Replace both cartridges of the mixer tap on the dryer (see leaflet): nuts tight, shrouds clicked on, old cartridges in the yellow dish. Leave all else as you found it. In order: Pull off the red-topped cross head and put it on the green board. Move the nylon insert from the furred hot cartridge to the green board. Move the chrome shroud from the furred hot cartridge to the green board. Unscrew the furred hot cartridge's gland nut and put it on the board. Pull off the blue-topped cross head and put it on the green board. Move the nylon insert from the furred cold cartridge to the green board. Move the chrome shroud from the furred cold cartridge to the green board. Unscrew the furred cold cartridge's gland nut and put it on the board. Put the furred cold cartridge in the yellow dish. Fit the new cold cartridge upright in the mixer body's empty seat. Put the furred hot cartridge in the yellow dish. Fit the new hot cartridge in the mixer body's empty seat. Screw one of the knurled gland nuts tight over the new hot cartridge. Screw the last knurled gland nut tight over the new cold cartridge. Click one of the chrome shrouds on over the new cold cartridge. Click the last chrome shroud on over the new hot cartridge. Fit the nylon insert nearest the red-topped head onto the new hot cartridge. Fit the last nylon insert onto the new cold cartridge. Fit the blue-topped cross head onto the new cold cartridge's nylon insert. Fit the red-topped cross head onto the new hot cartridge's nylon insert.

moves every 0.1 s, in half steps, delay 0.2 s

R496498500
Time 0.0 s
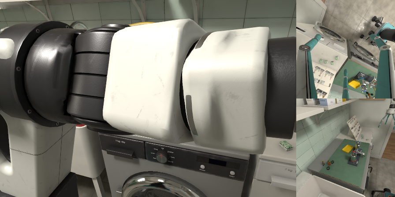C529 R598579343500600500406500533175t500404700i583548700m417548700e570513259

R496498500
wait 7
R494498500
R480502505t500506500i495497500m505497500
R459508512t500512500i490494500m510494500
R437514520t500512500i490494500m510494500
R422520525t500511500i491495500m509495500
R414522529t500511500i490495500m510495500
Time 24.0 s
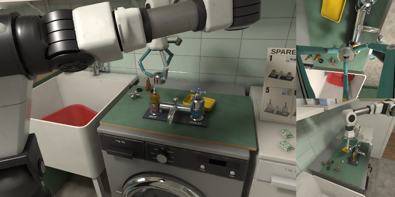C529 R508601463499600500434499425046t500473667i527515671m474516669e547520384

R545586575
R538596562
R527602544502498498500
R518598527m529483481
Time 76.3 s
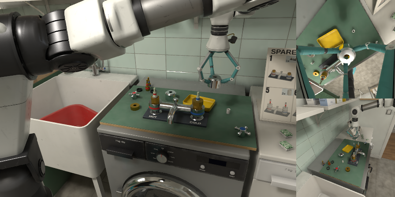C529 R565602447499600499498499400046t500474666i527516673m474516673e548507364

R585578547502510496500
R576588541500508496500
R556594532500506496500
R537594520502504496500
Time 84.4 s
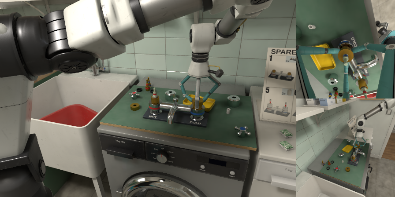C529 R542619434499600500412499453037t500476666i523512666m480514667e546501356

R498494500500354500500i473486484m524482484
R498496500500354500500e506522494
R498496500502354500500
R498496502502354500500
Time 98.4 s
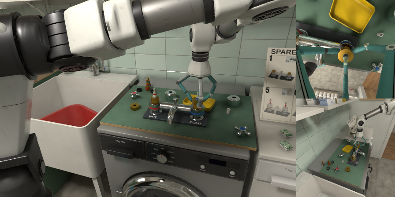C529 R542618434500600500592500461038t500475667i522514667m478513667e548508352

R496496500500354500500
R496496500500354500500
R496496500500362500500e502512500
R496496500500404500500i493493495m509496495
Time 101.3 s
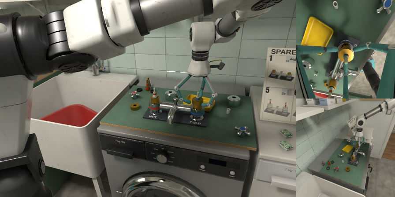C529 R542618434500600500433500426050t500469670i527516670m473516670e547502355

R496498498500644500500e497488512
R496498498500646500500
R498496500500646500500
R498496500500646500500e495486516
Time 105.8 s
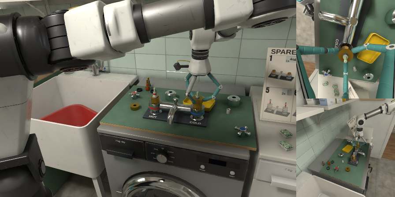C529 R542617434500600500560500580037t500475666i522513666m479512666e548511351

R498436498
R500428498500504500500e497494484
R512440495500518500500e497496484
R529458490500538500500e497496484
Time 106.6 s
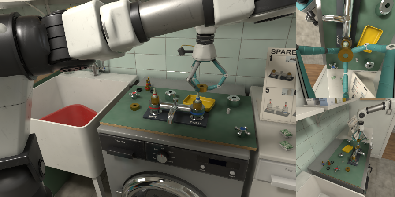C529 R548603432500600500580500560037t500475666i522513666m479512666e547507345

R549530481500604498500e500498502
R543532483500604498500e502502506
R539536484500604498500e503506512
R535538486500604500500e505508516
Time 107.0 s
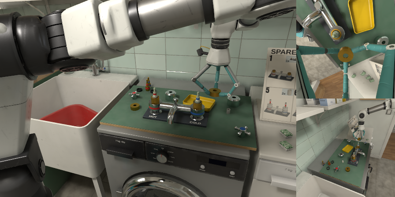C529 R559608428500600500600500501037t500475666i522513666m479512666e546506344

R531544488500604500500
R527546490500606500500
R525554491500606498500t500510496i486492492
R523562491500604498500
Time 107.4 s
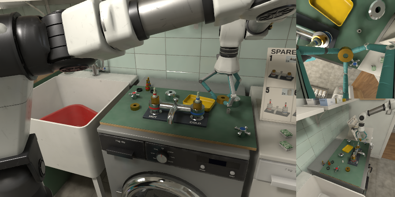C529 R566616426499600500581500441037t500475666i522513666m479512666e547506346

R518574493500602498500e510524537
R512582495500596498500
R506574496502570498500
R500556496502540498500
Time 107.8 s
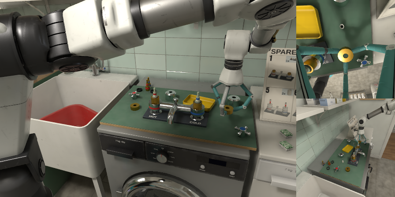C529 R570628425500600500529500404037t500475666i522513666m479512666e548508352

R498530498
R498512498500504500500
hold
R496498500
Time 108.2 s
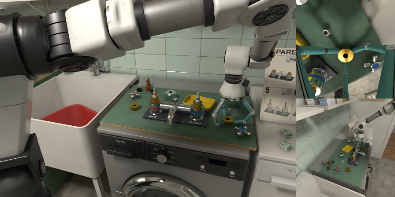C529 R571638424500600500504500400037t500475666i522513666m479512666e549510355

hold
Rt500507497i489493495m511495494
Rt500502499i496498499m504498499
R496496500t500499500i500500501m500500501
Rt500499500i501501500m499501500
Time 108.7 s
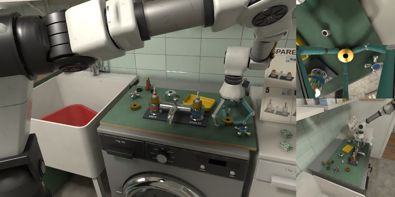C529 R571638424500600500505500400038t500474666i522513666m479512666e549511355

Rt500498500i501501500m498501500
R498496500t500498500i502501499m498501499
R498492500t500497504i503501503m497502500
R498474500t500498503m498501500
R494452500m497501503
R484422503t500499500m498501503
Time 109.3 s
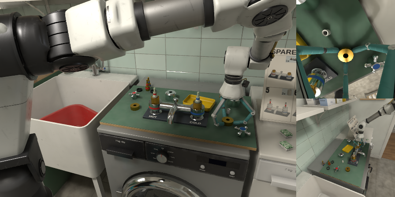C529 R571638425500600500505500400046t500470669i526515668m475514667e549510355

R472400506e490470471
R451390515e490468473
R433392520500502500500i501500501m500500501e489470481
R414404527
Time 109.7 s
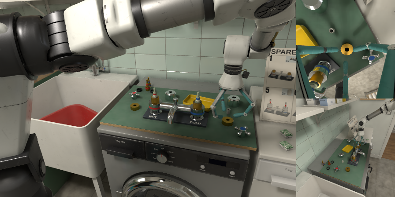C529 R568624426500600500505500400049t500469670i527515670m473516669e546504349

R402418530
R402438532
R414460527t500500501
R437484520
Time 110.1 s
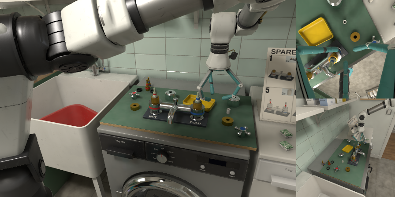C529 R553608430501600501504501400050t500469670i527515670m473516670e544497348

R459506514
R480528507
R490540501
R496532498
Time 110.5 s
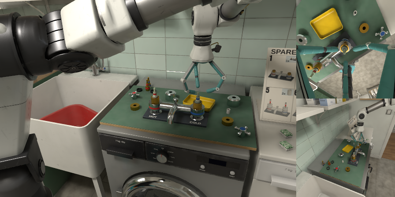C529 R542605434500600500504500400050t500469671i527515670m473516670e545497352

hold
hold
hold
R498508500t500502497i497499497m502499497
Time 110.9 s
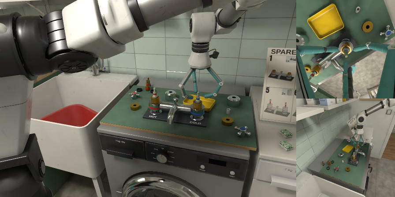C529 R542611434500600500504500400050t500469671i527515670m473516670e545498353

R500518500t500505497i495498497m504498497e507520510
R498522500m504498498
R498518500t500504499i496498499m504498499
R498510498t500505500i496497500m504497500
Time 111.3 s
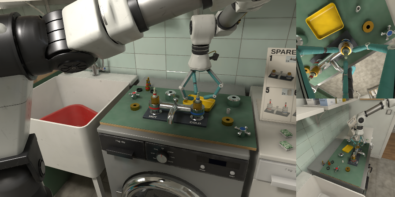C529 R542613434500600500504500400042t500473668i523514668m476514668e546500354

Rt500505500i496497500m504497500
R498500500t500505500i496497500m504497500
Rt500505500i496498500m504498500
Rt500505500i496498500m504498500
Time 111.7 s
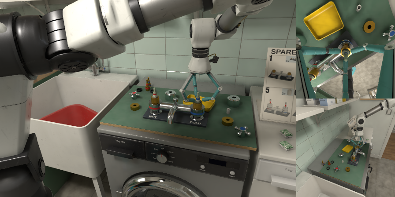C529 R542615434500600500504500400030t500479668i519511667m481511667e546500354

Rt500505500i496498500m504498500
Rt500505500i496498500m504498500
Rt500505500i496498500m504498500
Rt500505500i496498500m504498500
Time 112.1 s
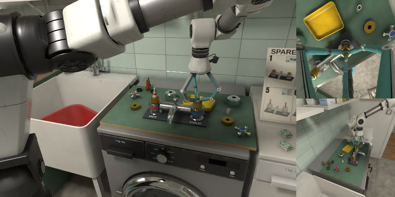C529 R542615434500600500504500400019t500485667i514508667m486508667e546501354

Rt500505500i496497500m504498500
Rt500505500i500499500m504498500
Rt500501499i498499499m502499499
Rt500503497i495497497m504497497
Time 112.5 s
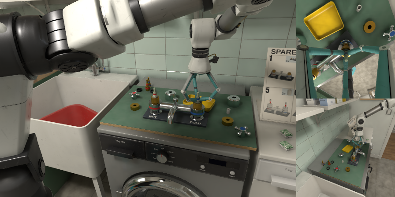C529 R542615434500600500504500400011t500490668i511506668m489506668e546501354

R498494498t500502497
R498478498m503498498
R498458500i496498498
R500446506
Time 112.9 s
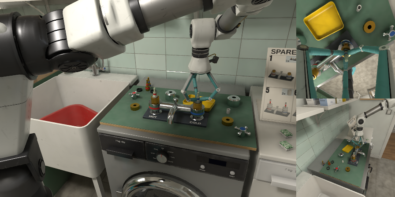C529 R542614434500600500504500400010t500490667i511506667m490506667e546500354

R505448514
R518462539t500503498i496498497m504498497
R530480564498498500500t500504498i495498497m505498497
R543506589i495497497
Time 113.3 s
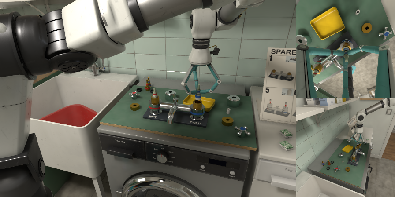C529 R543606437500600500504500400010t500490667i511506667m490506667e545499354

R548530601500496500500
R546552595m505497497
R537566578
R523570550502498498500
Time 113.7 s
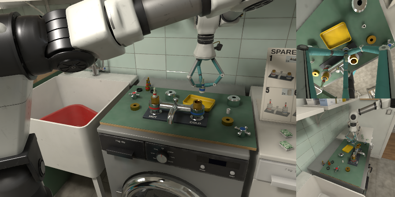C529 R552610454499600500506500400010t500490667i511506667m490506667e548508369

R510562527
R504538508
hold
hold
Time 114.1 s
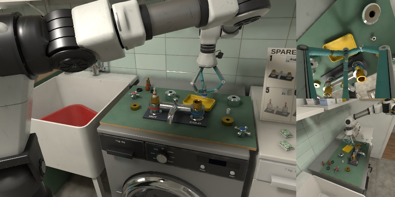C529 R555622461499600500507500400010t500490667i511506667m490506667e548515377

hold
hold
hold
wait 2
Ri494498497
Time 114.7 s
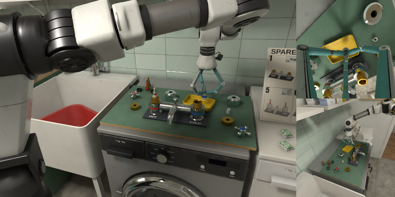C529 R555622461500600500507500400010t500490667i511506667m490506667e548515377

hold
hold
R498516496
R498534496
R498544496
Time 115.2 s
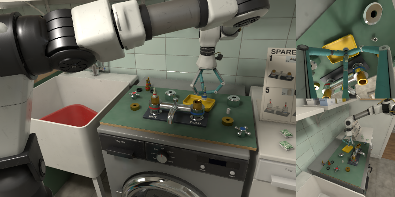C529 R555623461500600500507500400010t500491667i510506667m490506667e548515377

R498538498
R498522498
hold
hold
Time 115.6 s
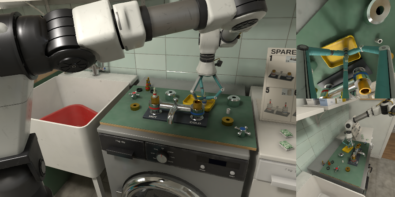C529 R555630461500600500507500400010t500491667i510506667m490506667e548517379

hold
Rt500501500i497499499m502498499
R498496498t500500501i500500501m501500500
Rt500499500i501500500m499501500
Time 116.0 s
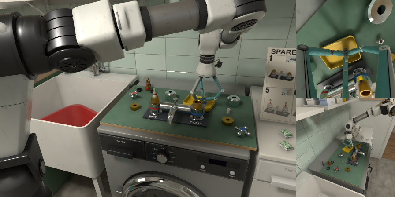C529 R555630461500600500507500400010t500490667i510506667m490506667e548517380

Rt500498499i502501500m499501500
R498496498t500498499i502501499m498501499
R498492498t500497500i502502500m498501500
R498474498t500491500i507504500m493504500
R496454498t500486500i511506500m489507500e502502492
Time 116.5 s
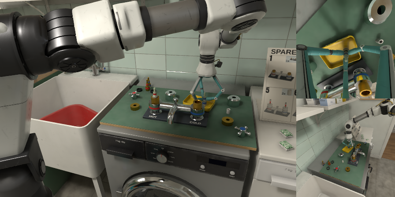C529 R555630461500600500507500400016t500487667i513508667m487507667e548517379

R494442502t500487500m490506500
R487442509i506503500
R468450526
R447458549498498500500
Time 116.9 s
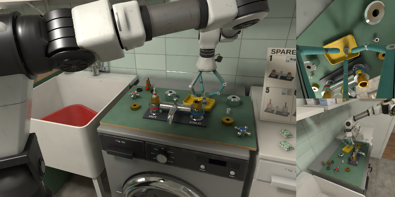C529 R555622461500600501507501400042t500472667i524514667m476514667e548516377

R428466570
R417474581
R410480589
R406486590
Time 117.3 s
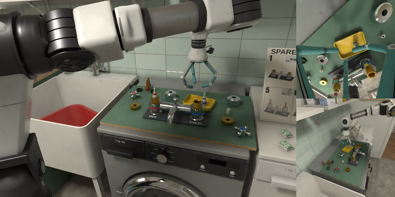C529 R544616472500600500508500400043t500472667i524514667m476514667e547521385

R406490590
R406492590
R406496590
R404500590502498500500
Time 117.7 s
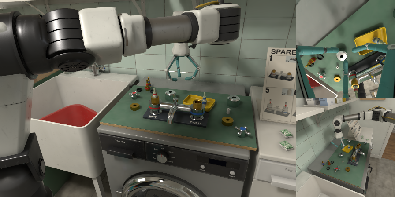C529 R527614489500600499507499400043t500472667i524514667m476514667e542533401

R404504588
R406506588
R408510589
R408514589
